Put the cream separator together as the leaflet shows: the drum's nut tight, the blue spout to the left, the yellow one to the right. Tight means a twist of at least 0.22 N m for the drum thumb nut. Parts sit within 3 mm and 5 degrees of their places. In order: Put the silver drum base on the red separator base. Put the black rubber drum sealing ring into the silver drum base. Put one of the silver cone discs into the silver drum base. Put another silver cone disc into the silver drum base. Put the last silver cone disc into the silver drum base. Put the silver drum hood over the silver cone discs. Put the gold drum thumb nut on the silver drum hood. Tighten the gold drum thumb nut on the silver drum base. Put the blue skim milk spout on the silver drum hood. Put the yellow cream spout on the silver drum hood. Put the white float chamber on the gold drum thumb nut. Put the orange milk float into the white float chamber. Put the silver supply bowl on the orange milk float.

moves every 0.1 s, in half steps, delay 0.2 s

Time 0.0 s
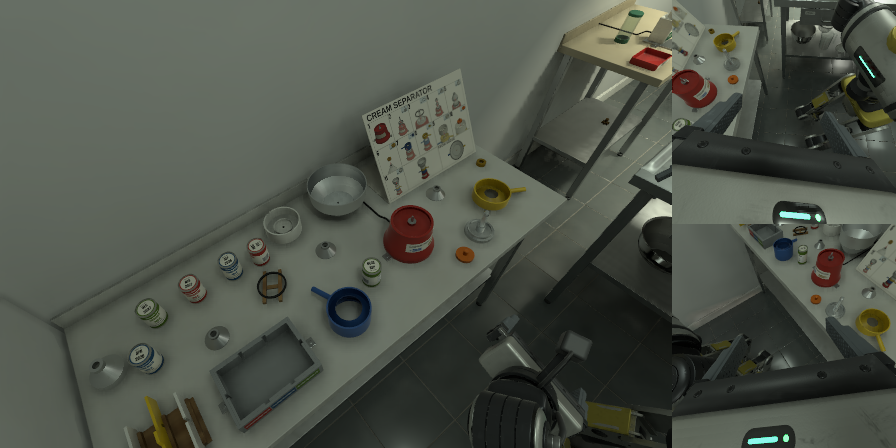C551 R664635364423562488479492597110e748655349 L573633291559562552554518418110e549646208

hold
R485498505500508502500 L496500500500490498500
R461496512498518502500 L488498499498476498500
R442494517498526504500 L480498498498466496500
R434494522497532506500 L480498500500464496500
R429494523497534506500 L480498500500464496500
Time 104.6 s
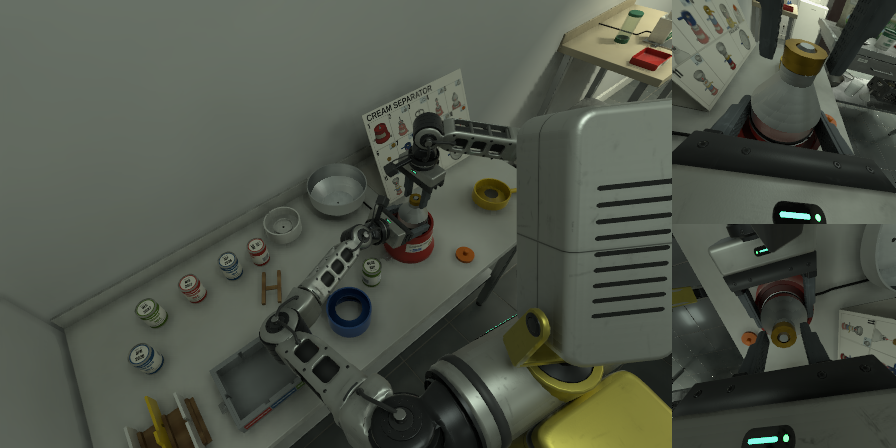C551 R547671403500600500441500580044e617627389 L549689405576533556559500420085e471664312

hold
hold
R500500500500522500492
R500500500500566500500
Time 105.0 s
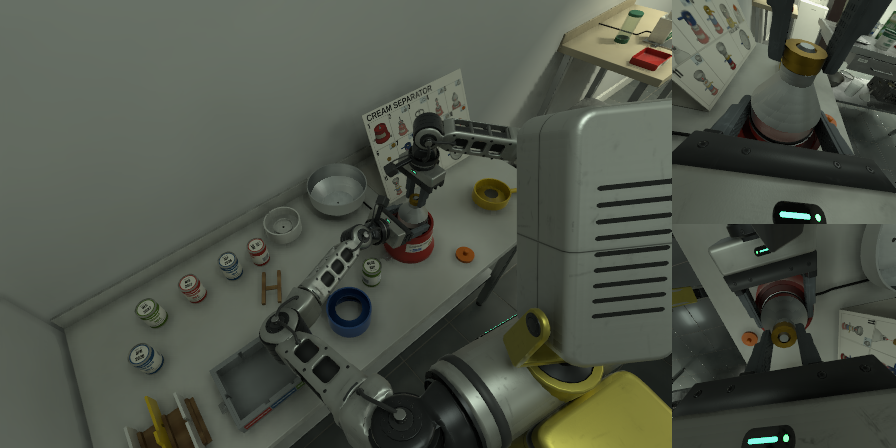C551 R547671403500600500441500580032e617627389 L549689405576533556560500420085e471664312

R500500500500594500500
R500500500500602500500
R500500500500604500500
R500500500500604500500
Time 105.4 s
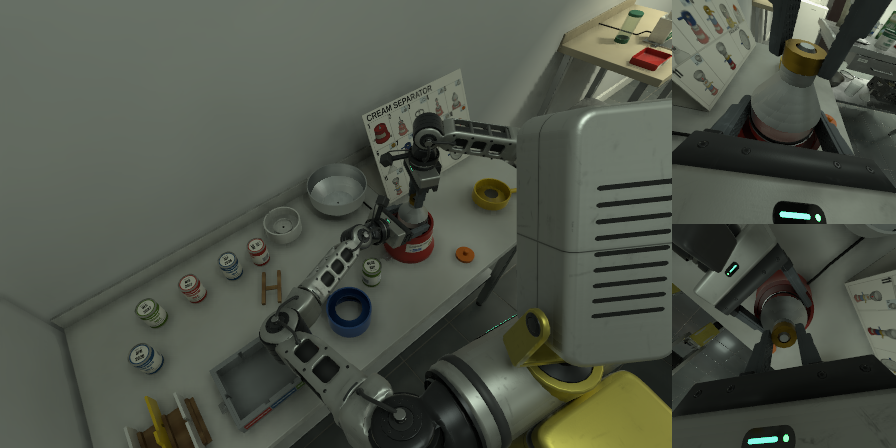C551 R547671403500600500489500599032e617627389 L549689405576533556559500420085e471664312

R500500500500604500500
R500500500500604500500e502488498
R500500500500588500500
R500500498500560500500
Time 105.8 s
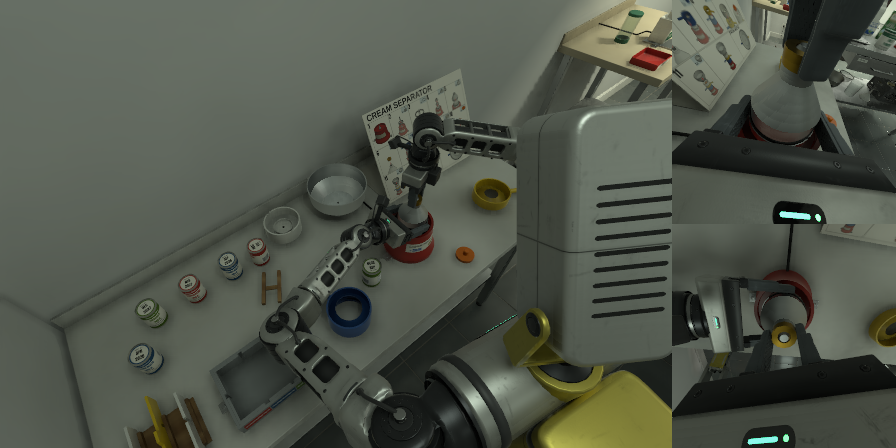C551 R547671404500600500563500577032e617626389 L549689405576533556559500420085e471664312

R498500498500542500500
R498500500500538500500
R500500500500538502500
R500500500500538502500
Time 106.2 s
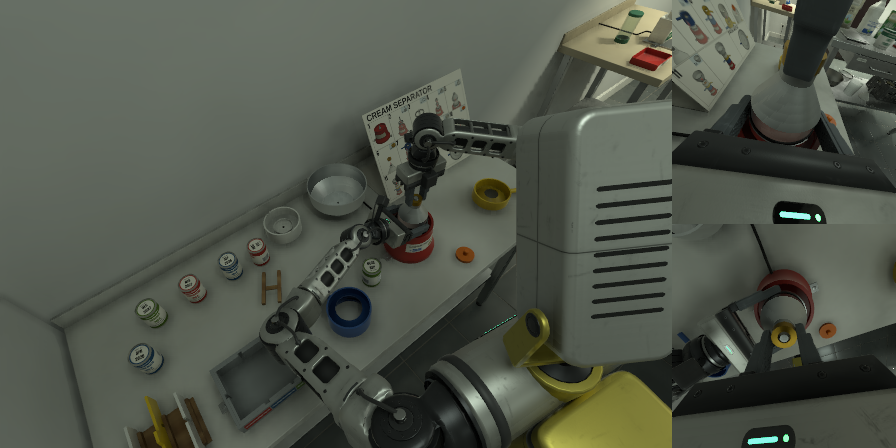C551 R547671403501600500590499543032e617625389 L549689405577533556559500419085e471664312

R498500500500530500500
R498500500500516500500
hold
hold
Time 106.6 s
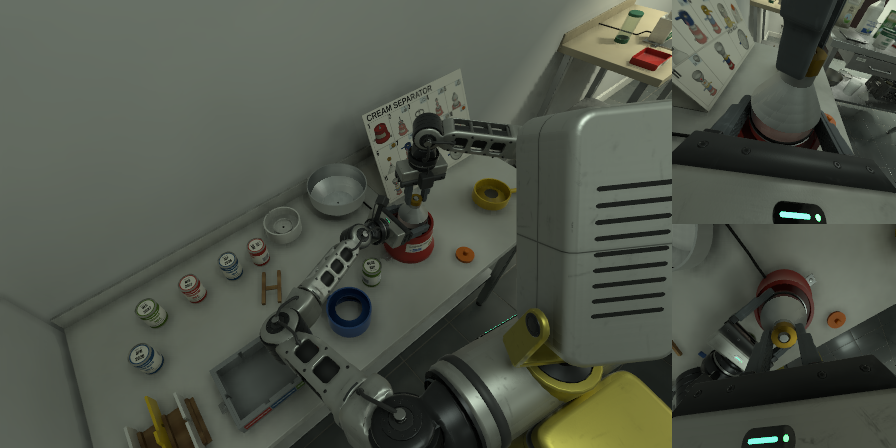C551 R547671404501600500598499522032e617625389 L549689405577533555558500419085e471664312

R498500500500504502516 L500500502500498500521
hold
R500500500500502500500
L498500500
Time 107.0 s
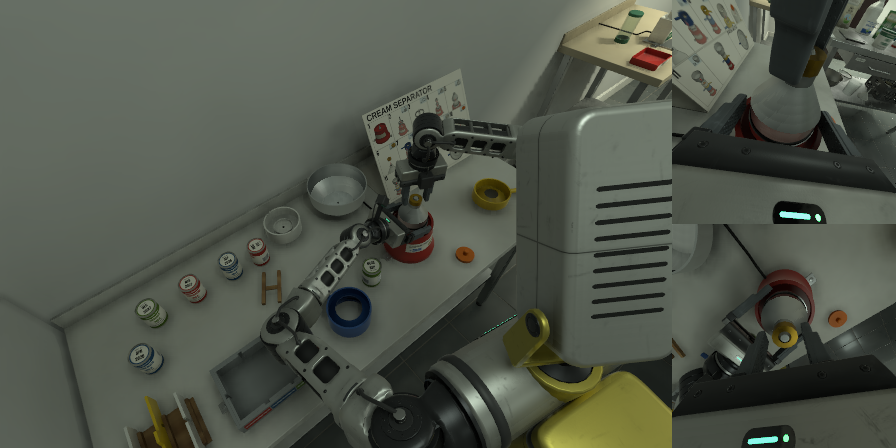C551 R546671403500600500598500520048e617625389 L549689405577532555558500419106e471664312

hold
hold
hold
R500476500502498500500 L479494486
R498456496508496501500 L455488470500498500500
